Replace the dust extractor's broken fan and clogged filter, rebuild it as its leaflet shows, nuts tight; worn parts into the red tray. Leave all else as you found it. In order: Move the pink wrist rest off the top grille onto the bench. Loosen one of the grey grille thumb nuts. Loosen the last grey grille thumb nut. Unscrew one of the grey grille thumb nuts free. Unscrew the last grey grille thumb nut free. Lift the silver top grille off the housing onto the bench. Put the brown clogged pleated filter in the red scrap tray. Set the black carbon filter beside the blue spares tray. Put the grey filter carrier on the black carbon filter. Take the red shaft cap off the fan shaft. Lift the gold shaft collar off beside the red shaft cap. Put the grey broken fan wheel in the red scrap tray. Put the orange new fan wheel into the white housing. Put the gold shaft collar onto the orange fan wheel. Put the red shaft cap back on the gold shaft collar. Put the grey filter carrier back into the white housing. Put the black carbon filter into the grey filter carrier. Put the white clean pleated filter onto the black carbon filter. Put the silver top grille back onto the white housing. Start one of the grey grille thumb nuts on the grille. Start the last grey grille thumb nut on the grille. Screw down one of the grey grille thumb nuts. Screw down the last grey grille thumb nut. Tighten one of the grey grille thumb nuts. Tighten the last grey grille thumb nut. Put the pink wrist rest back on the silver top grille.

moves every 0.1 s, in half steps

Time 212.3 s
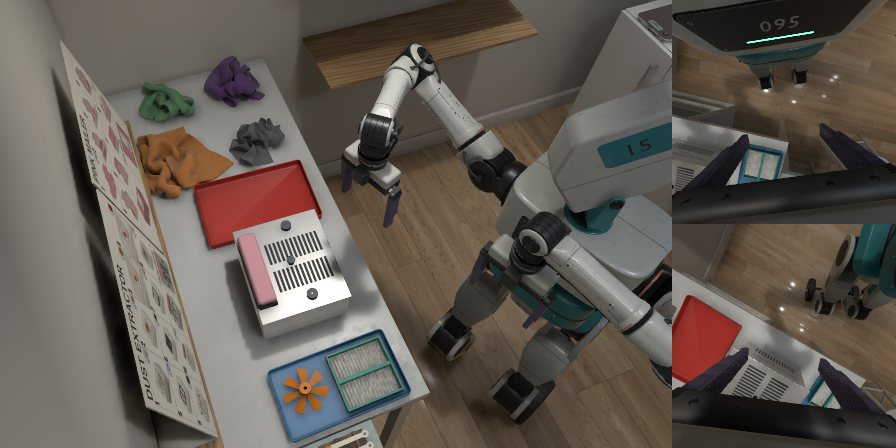C557 R522785454500600500569500428128e548735522 L590776387500600500569500428128e643722335

hold
R500494500 L500494500
R500480500e500480500 L500480500e500482500
R500464500e500464500 L500464500e500464500
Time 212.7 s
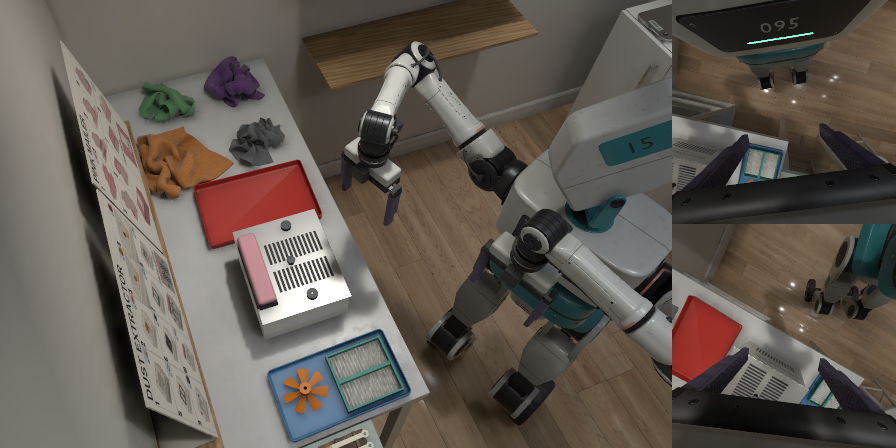C557 R522782454500600500569500428128e548734521 L590772387500600500569500428128e643720335

R500456500e500456500 L500456500e500456500
R500460500e500458500 L500460500e500458500
R500468500e498466502 L500468500e500464498
R500484500e498482502 L500484500e500480498
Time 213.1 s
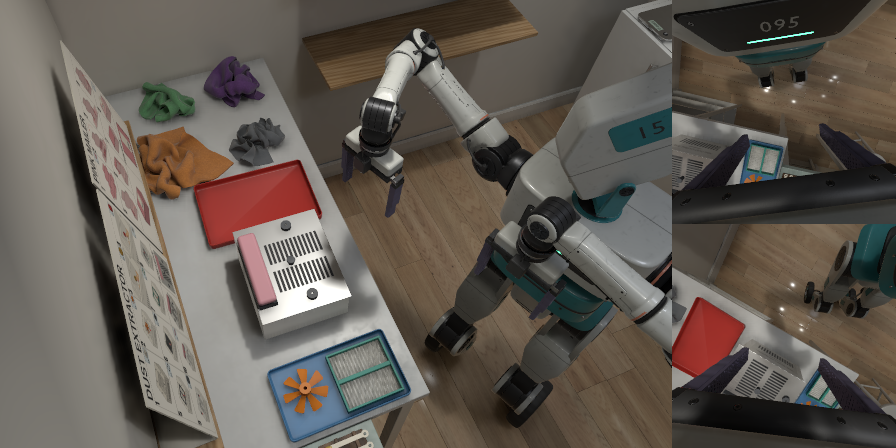C557 R522773454500600500569500428128e548724522 L590764387500600500569500428128e643711335

hold
hold
hold
hold
hold
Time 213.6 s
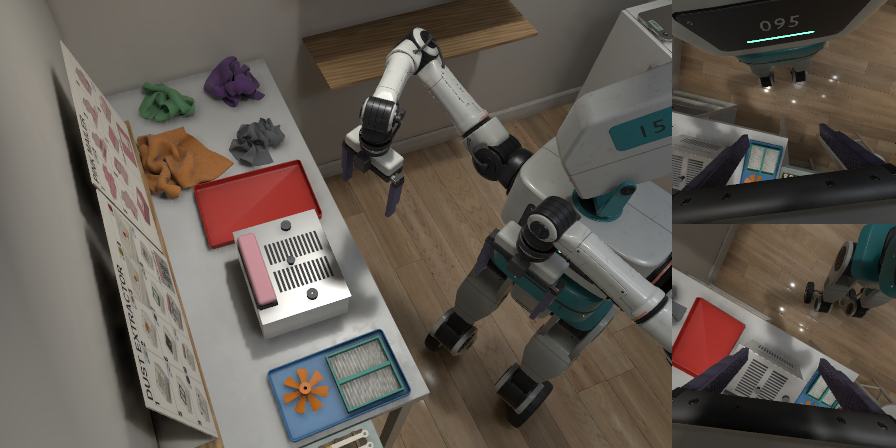C557 R522774454500600500569500428128e548724522 L590764387500600500569500428128e643711335

B500500497
B500500489
B500500480
R500500502 L500500502 B500500471
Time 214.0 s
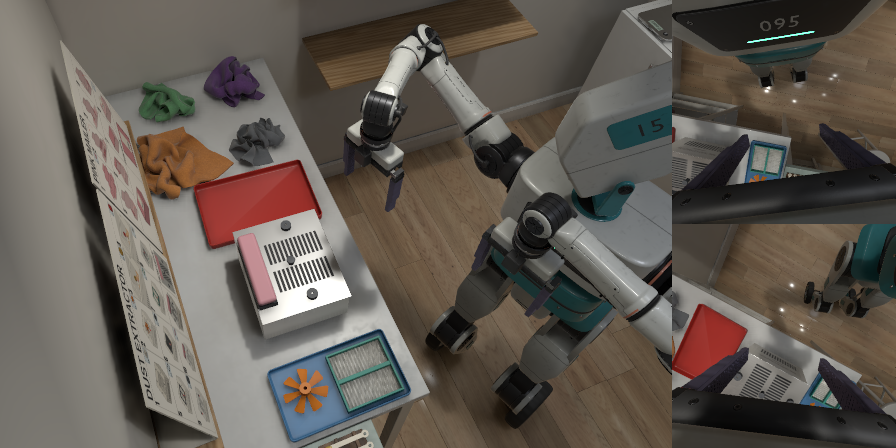C557 R523774459500600500566500425128e551724525 L588764390500600500566500425128e640710335

B500500463
B500500456
R500500502 B500500449
B500500442
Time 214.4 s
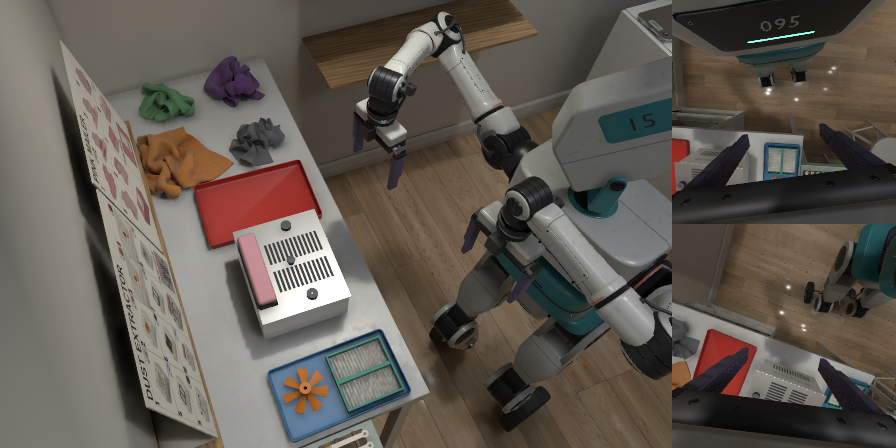C557 R528774477500600500554500416128e564724537 L582764399500600500554500416128e626710338

B500500436
R502500500 B500500431
L500500502 B500500427
B500500424
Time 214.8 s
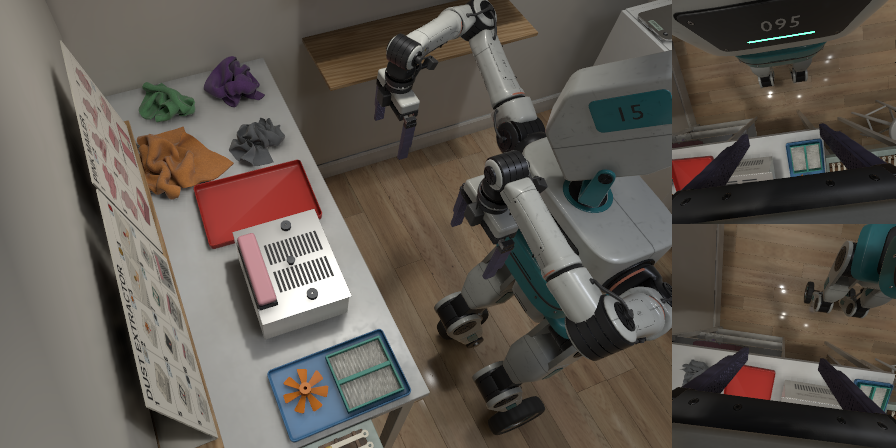C557 R540774503500600500534500406128e587725553 L575764415500600500535500406128e606710345

R500500502 B500500423
B500500421
B500500421
B500500422
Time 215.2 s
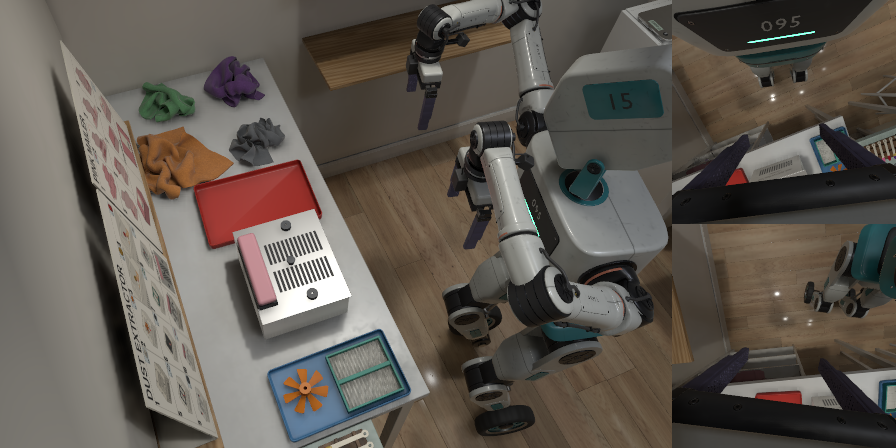C557 R559774528500600500511500401128e617725564 L572764433500600500511500401128e584710358

B500500424
B500500426
B500500430
B500500435
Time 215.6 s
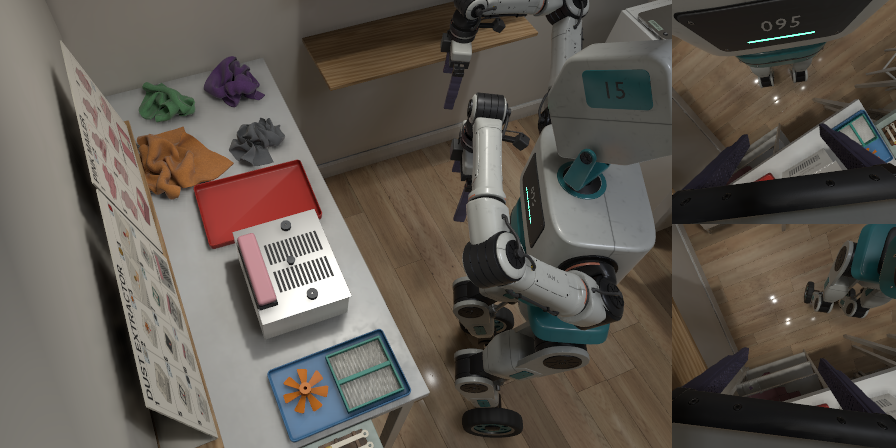C557 R582774545500600500488500401128e648725568 L573764450500600500488500401128e568710375

B500500441
B500500447
B500500454
B500500462
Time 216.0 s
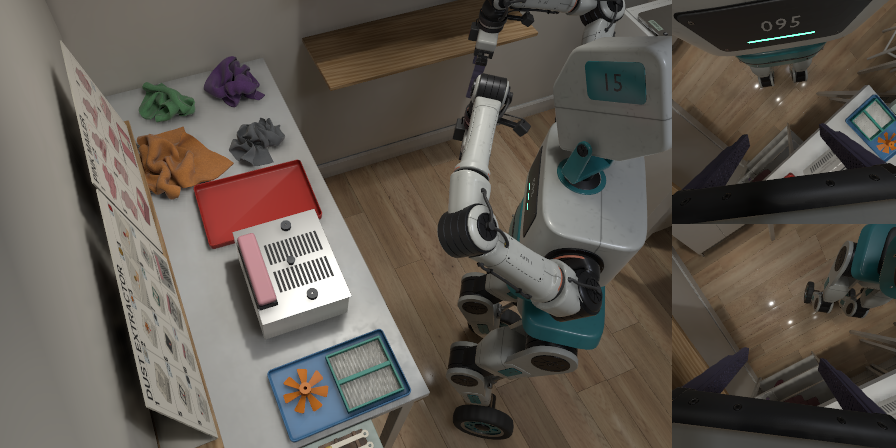C557 R600774554500600500472500404128e670725566 L576764462500600500472500404128e559710389

R498500498 L498500498 B500500470
B500500478
B500500487
R498500500
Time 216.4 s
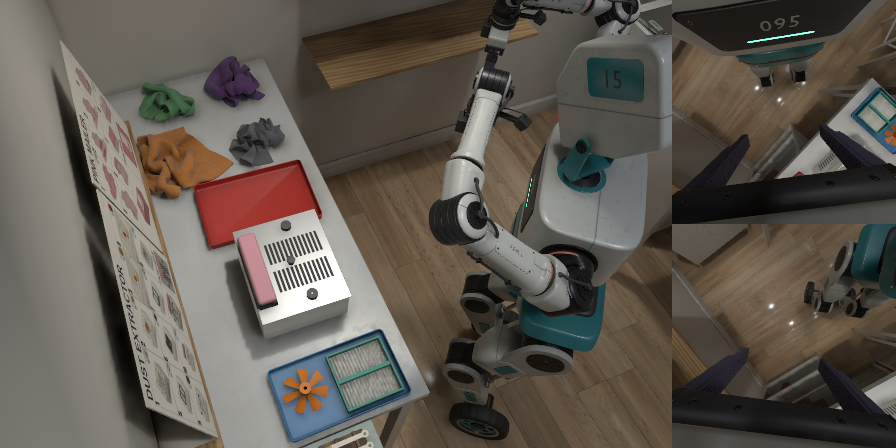C557 R607774557500600500467500406128e679724564 L578764466500600500467500406128e555710395

B507500500
B518500500
B530500500
B541500501
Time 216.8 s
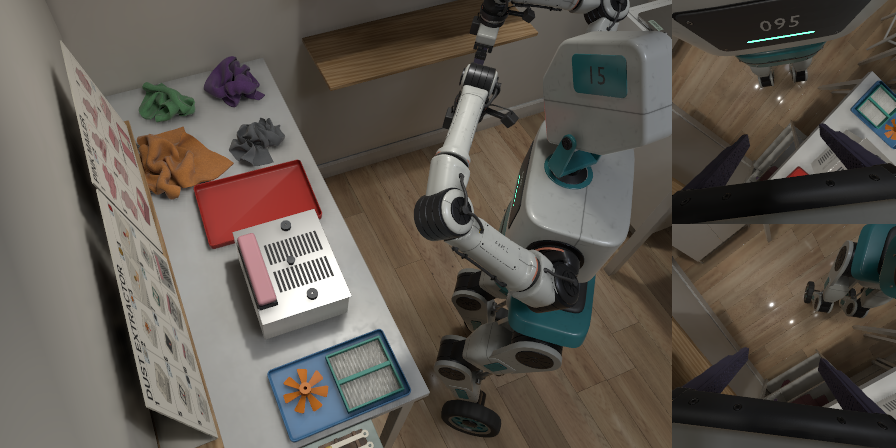C557 R597774560500600500467500406128e672724566 L569764469500600500467500406128e549710398

B549500501
R498500500 L498500500 B556500500
B560500500
B562500501
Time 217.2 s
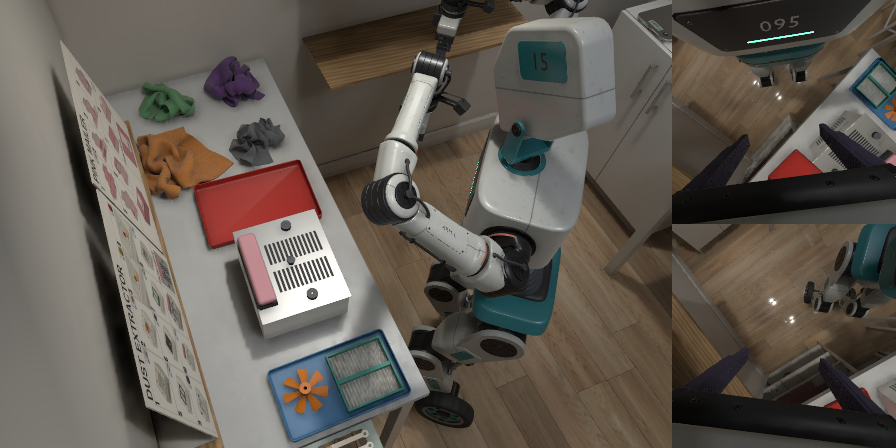C557 R573774568500600500467500406128e649724574 L544764477500600500467500406128e526710405

B562500501
B560500501
B556500501
B549500501
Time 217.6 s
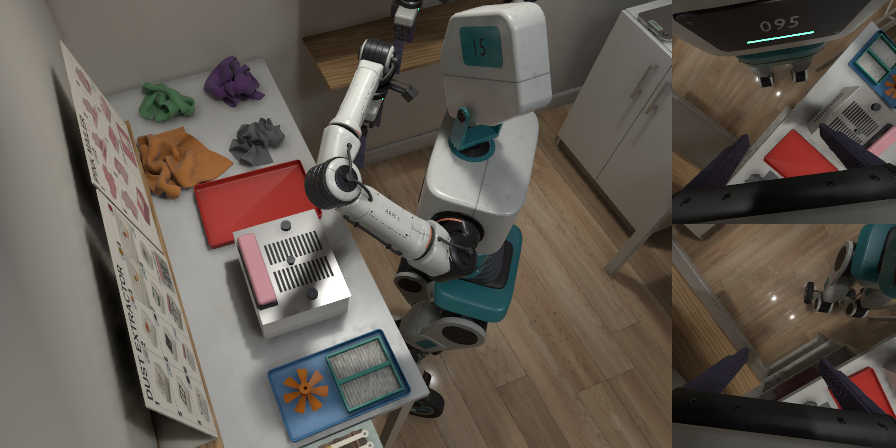C557 R547774577500600500467500405128e623724583 L519764486500600500468500405128e500710414

B540500500
B530500500
B520500500
B508500501
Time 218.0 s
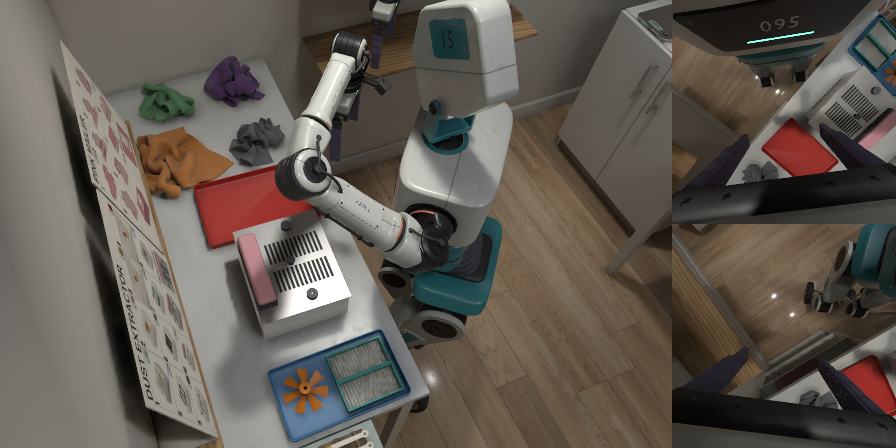C557 R536774580500600500467500405128e609724588 L507764490500600500468500405128e486711418

B501500506
B499500518
B500500531
R496502499 B500500544
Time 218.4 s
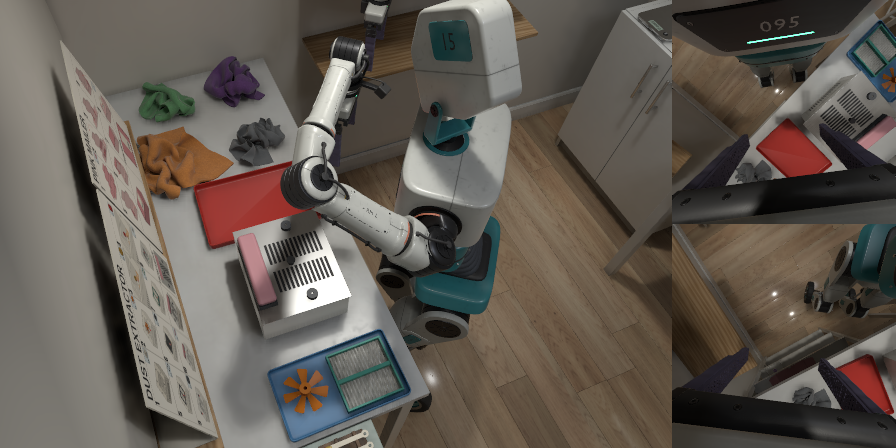C557 R528774577500600500474500403128e602724590 L506764484500600500474500403128e489710414

R496500499 L498500498 B500500554
B501500562
L500500498 B501500568
B500500572
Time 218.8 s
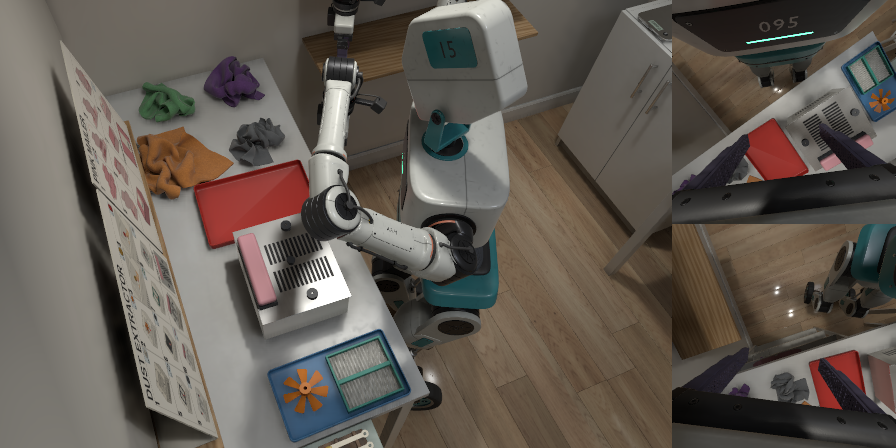C557 R505774564500600500494500400128e577723591 L503764469500600500494500400128e499710397

R500500498 B500500572
B500500570
B500500566
B500500559
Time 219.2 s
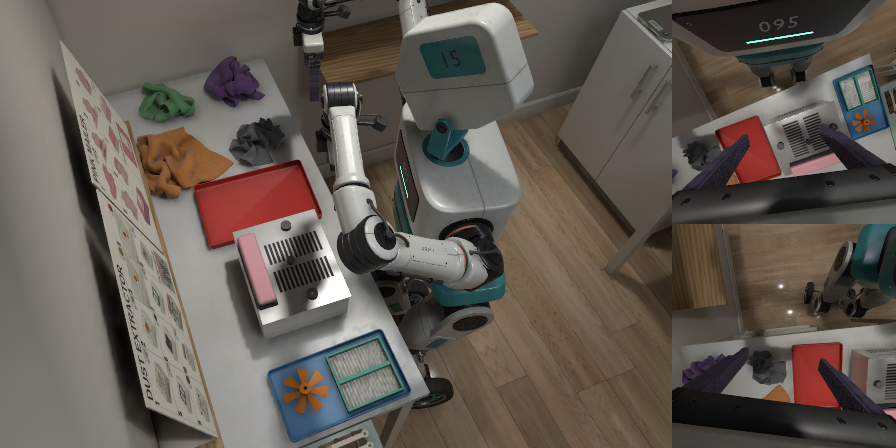C557 R485774546500600501515501401128e548723588 L503764453500600500515500401128e515711381

B500500550
R500500502 B500500539
B500500527
L500500502 B500500513
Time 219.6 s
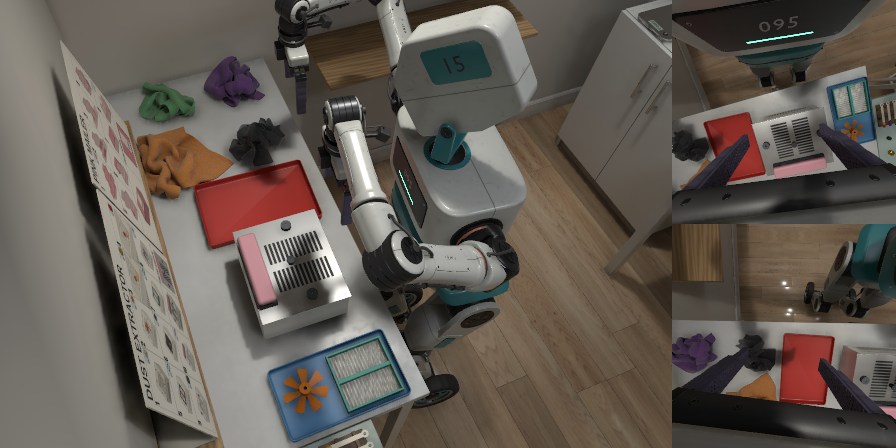C557 R476774536500600501526501403128e532723583 L504764445500600500526500403128e525711374

R502500502
L500500502
hold
hold
hold
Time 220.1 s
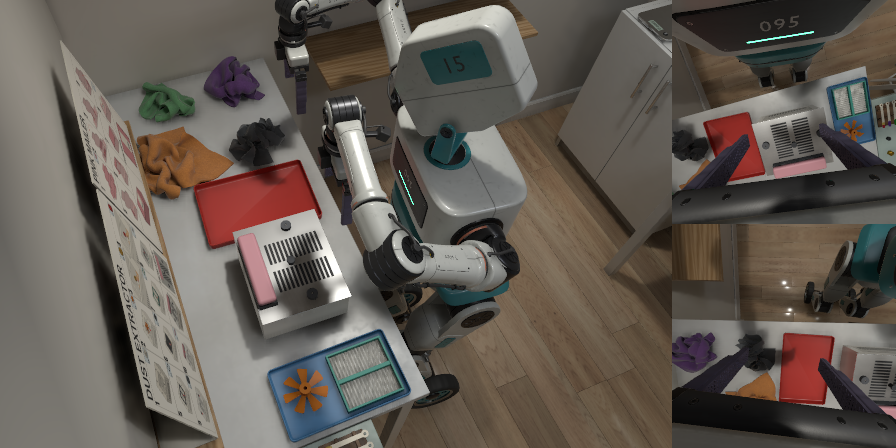C557 R476774536500600500526500403128e532724583 L504764445500600500526500403128e526711374

hold
R500502502498504500500
R499504504498508500500
R501508506496512499500
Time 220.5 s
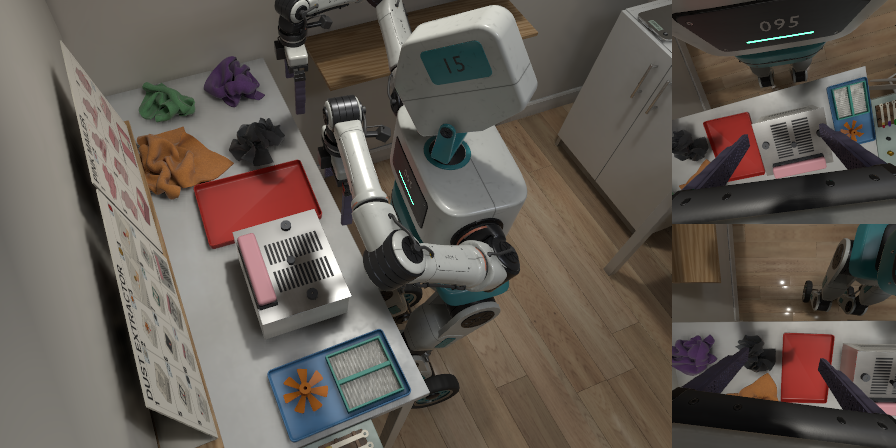C557 R476774536500600499522499402128e532725583 L504764445500600500526500403128e526711374

R501512506494518499500e509516509
R501516506492524499500e511520512
R499518506490528499500e508526513
R499522504488530496500e506532513
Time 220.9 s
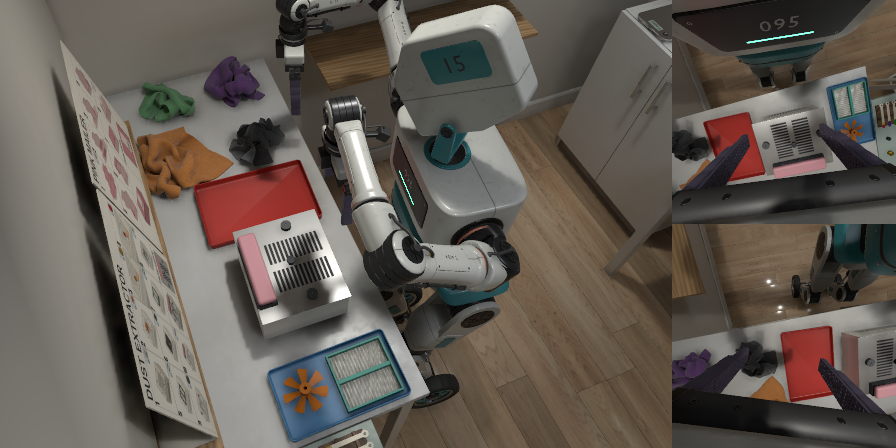C557 R476778538500600492502492400128e534730586 L504764445500600500526500403128e526710374

R500526500488532496500
R499528496487534494500
R499530490485536492500e498544512
R496534483485538490500e491546509
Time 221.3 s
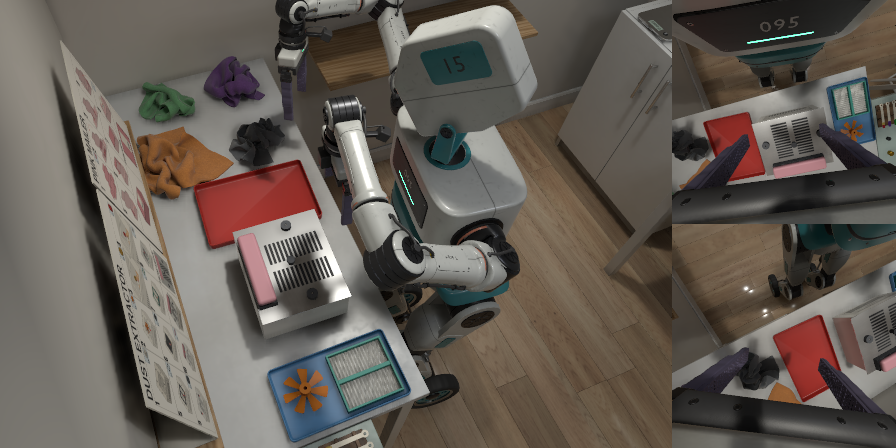C557 R476784536501598480475481405128e535740589 L504764445500600500526500403128e526711374

R495536475487536488500e483550506
R494536467488536486500e477552503
R494534459488536486500e474550500
R493532451488534484500e468544498
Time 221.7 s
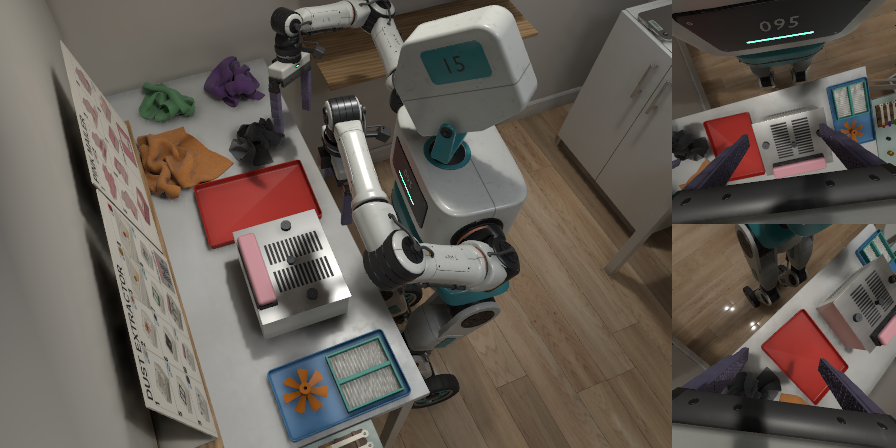C557 R475792528505595470447477418128e530751590 L504764445500600500526500403128e526711374

R494528443490530483500e461544491
R492526438494528483500e454538486 Le500500500
R495522435498528484500e452528483
R495516431500528484500e447518477
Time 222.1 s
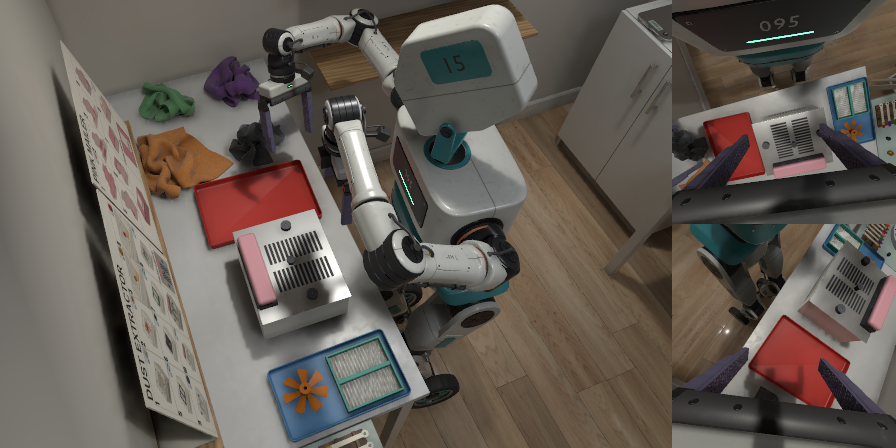C557 R473798514510593465428483433128e520759587 L504764445500600500526500403128e526710374

R497516433504524484500e447508475 Le500496498
R499512437508522487500e447498473
R500508443510524489500e449492471
R501506448513524492500e451484471
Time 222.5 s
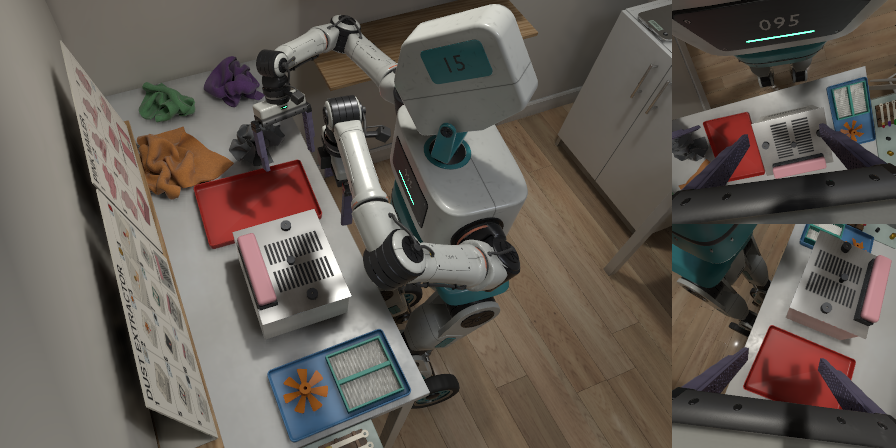C557 R473800500513594469415495447128e508759580 L504764445500600500526500403128e526710374

R500506456515522494500e456476468 Le500504500
R499504464517522496500e462470469
R500504472518522500500e466464467
R499504478518522502500e472462470
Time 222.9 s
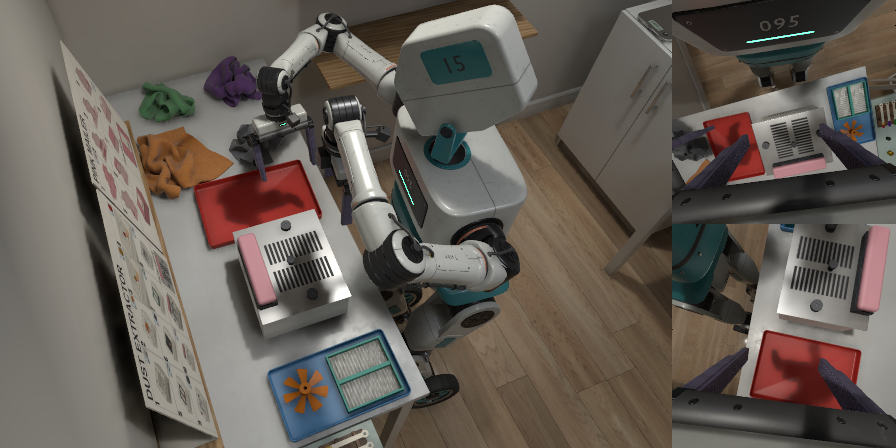C557 R473802493510598481407503462128e498753572 L504764445500600500526500403128e526710374

R496500483516520502500e478462473
R493500489516520504500e481464475
R493500495515520506500e485464476
R494498499515516506500e490466483
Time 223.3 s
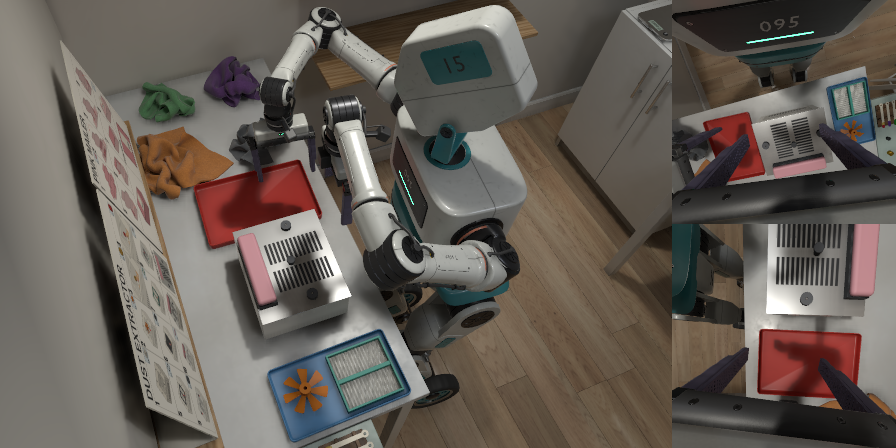C557 R471801491505600492403503478128e494744567 L504764445500600500526500403128e526710374

R494498501511514506500e494468483
R494498501509512505500
R495498503507510505500e497480490
R495500503505508505500
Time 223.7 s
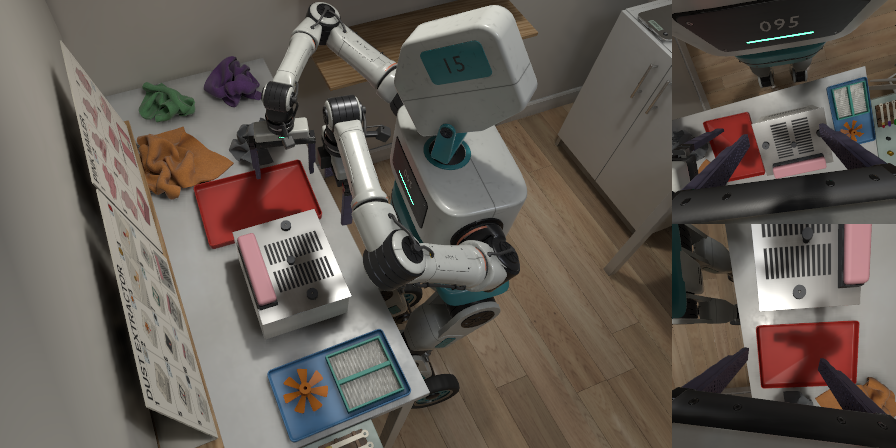C557 R470801491501600499401500487128e493739563 L504764445500600500526500403128e526710374

R498500502504504503500
hold
hold
R500502500500520500494 L480512497500482500493
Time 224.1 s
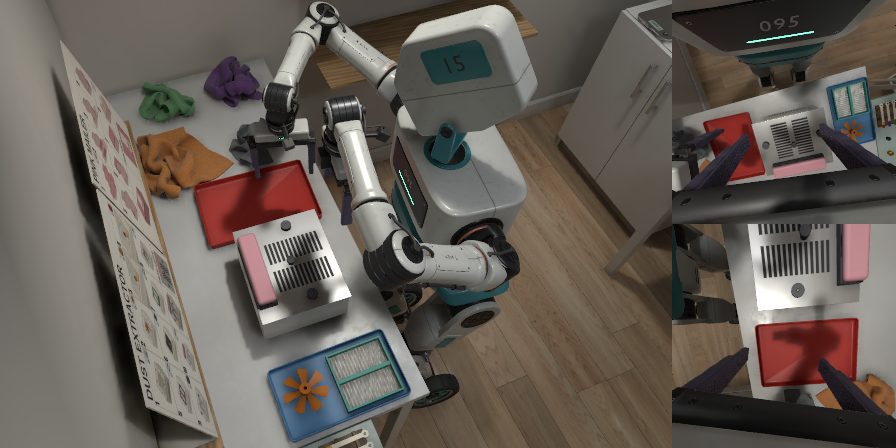C557 R470801491500600500401500490128e492738563 L504764445500600500528500404128e526710374

R500504500500544500484 L458526494500462500481
R498506500500566500500e504490501 L437540491500444500500
R498506500500582500474 L421548489500430500467
R500506500500590500500 L415552488500424500500
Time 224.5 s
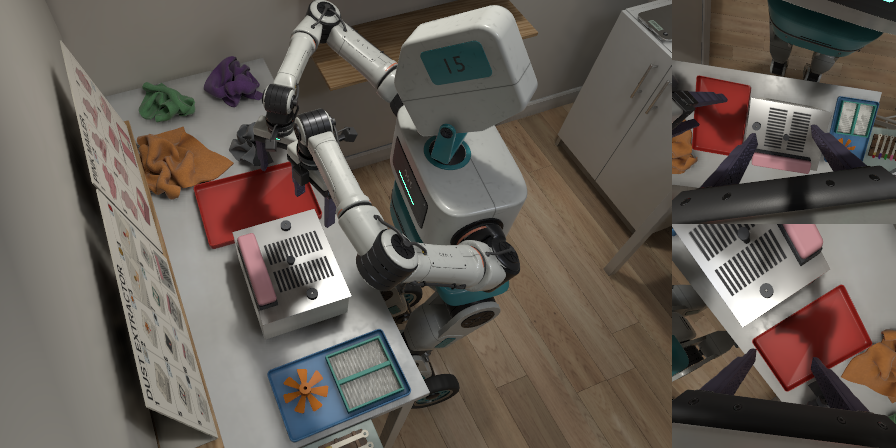C557 R470802491500600500410500543101e493736563 L489774443501600500568500427095e523713376

R500506500500592500489 L413554488500424502484e481516520
R500508500500592500500 L413554488500422502500e481516524
R500508500500592500489 L413554488500422502487e478522529
R500506500500592500500 L413554488500422502500e475528533
